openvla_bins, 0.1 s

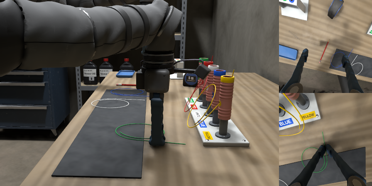R 40 101 610, 0 97 26, -13 26 -96, 5. L 30 -158 1098, 0 97 26, 7 26 -96, 124. Camera 270, 0 -97 -26

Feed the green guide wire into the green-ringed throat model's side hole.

128 128 128 128 128 128 0 128 128 128 128 128 128 255
